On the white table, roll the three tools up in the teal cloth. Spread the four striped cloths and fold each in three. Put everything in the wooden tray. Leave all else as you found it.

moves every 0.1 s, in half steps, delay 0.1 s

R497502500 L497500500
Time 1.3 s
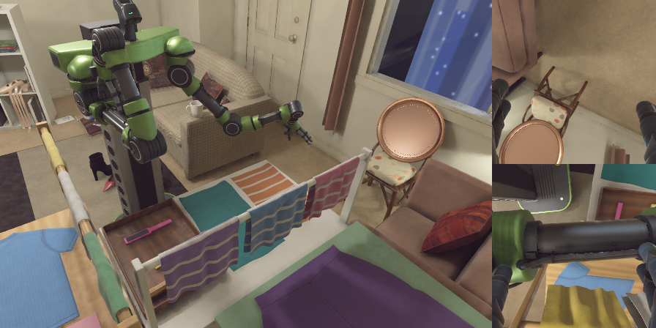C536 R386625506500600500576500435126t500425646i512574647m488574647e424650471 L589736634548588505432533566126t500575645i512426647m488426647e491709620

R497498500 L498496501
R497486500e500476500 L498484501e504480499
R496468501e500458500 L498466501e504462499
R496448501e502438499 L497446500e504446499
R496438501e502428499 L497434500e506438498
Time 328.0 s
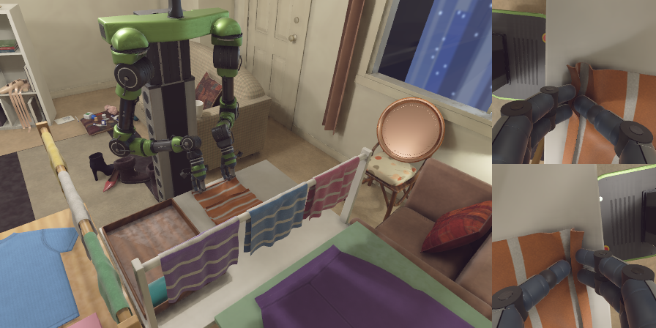C536 R457746527498600503446497584004t500488645i512509646m488509647e366706557 L490746553498600503561503421000t500508647i512494648m488492647e484706650

Rt500505500i500495500m500495500 Lt500498498i500504498m500507499
Rt500500499i500494500m500494500 Lt500488494i500511495m500509496
Rt500500499i500493499m500493499 Lt500480490i500517492m500515493
Rt500503499i500497498m500497498 Lt500473485i500522489m500519489
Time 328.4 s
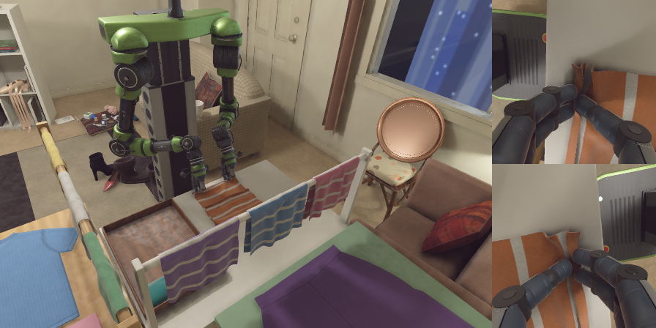C536 R457746528498600503446497584001t500488646i512506648m488505648e366706557 L490746553498600503561503421000t500508647i512495648m488495648e484706650

Rt500512496i500492496m500492496 Lt500474486
Rt500519492i500487493m500486493 Lm500518490
Rt500523488i500482491m500482491
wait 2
R497504502 L500502503
R495500504 L498498504
R492494506 L496494508
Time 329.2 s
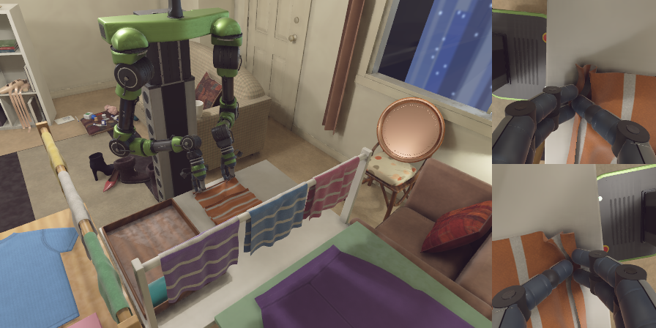C536 R457746528498600503446497584000t500490645i512506647m488506647e366706557 L489746553498600503561504421000t500506646i512496648m488495647e485706650

R490490510 L494488512
R487488516 L491486515
R484486518 L488486517
R482486522501500502500 L485486522
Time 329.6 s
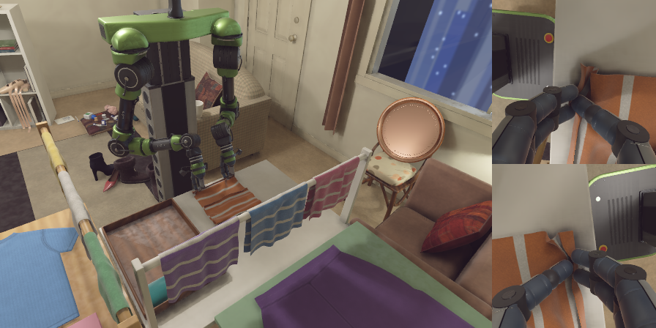C536 R456744530498600503446496584000t500490645i512506647m488506647e364706556 L488743555498600503561503421000t500506646i512496648m488495647e486705652

R479488525 L481488528503500500500
R475488530 L476488531
R474490531501500502500 L475490533
R475492530 L476492531501500502500
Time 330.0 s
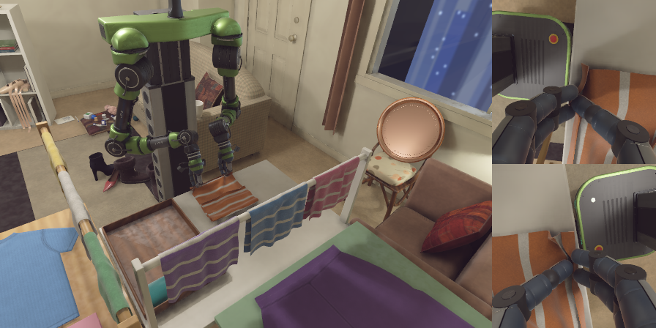C536 R452741534498600504446496584000t500490645i512506647m488506647e360704554 L485741559498600503561504421000t500506646i512496648m488495647e489704655

R479496525 L481496528
R485498517501500502500 L489498519
hold
hold
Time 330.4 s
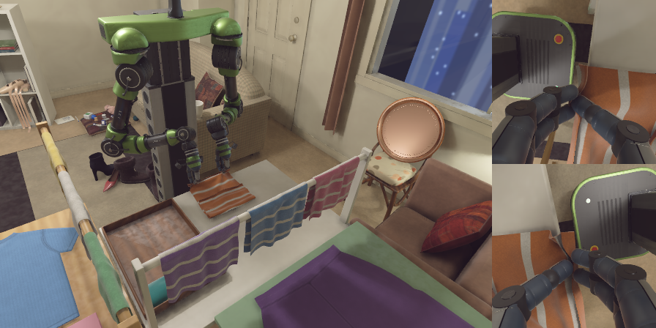C536 R450740537497600504446495584000t500490645i512506647m488506647e358703552 L482740562497600504561505421000t500506646i512496648m488495647e491702657

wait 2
B499500500
B491500500
B476500500
B460500501
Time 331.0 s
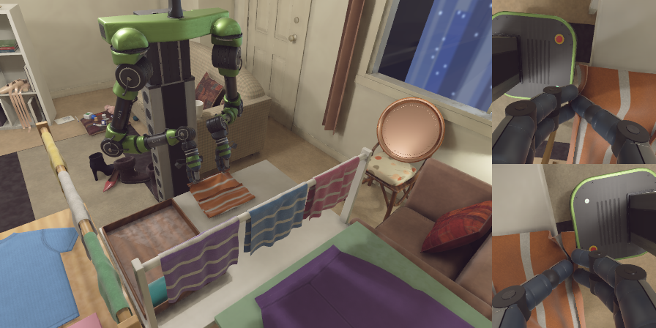C536 R449741539497600505446494584000t500490645i512506647m488506647e355703555 L482741564496600504561506421000t500506646i512496648m488495647e489702660

B449500501
B445500501
B448500500
B460500500
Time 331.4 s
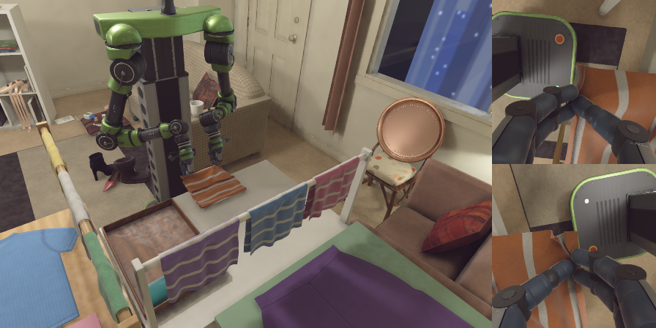C536 R436740556497600504446495584000t500490645i512506647m488506647e342703572 L468740581497600503561505421000t500506646i512496648m488495647e476702677

B476500500
hold
hold
hold
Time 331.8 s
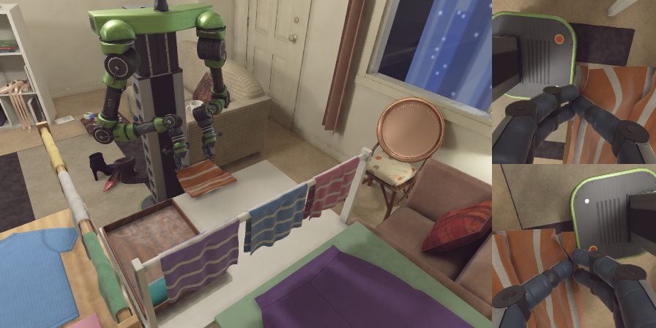C536 R430740563497600504446495584000t500490645i512506647m488506647e339704577 L463740588497600504561505421000t500506646i512496648m488495647e472703682

hold
hold
hold
hold
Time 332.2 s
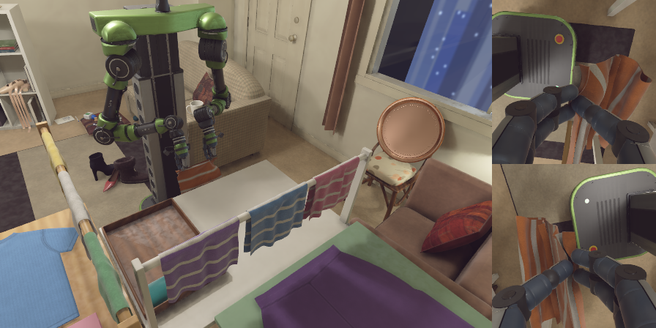C536 R431740562497600505446495584000t500490645i512506647m488506647e339703577 L464740587497600504561505421000t500506646i512496648m488495647e472702682

hold
hold
R500502500 L500502500
hold
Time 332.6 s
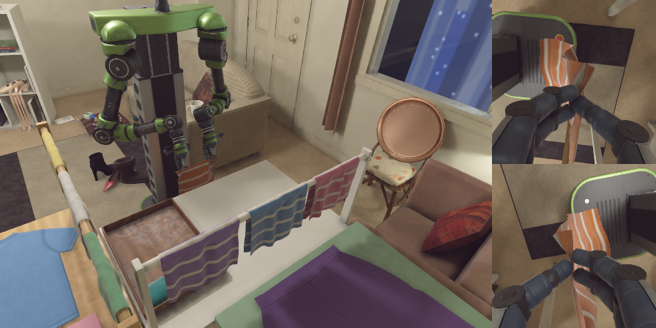C536 R431740562497600505446494584000t500490645i512506647m488506647e339703577 L464740587497600504561505421000t500506646i512496648m488495647e472702682

hold
B501500500
B509500500
B521500500
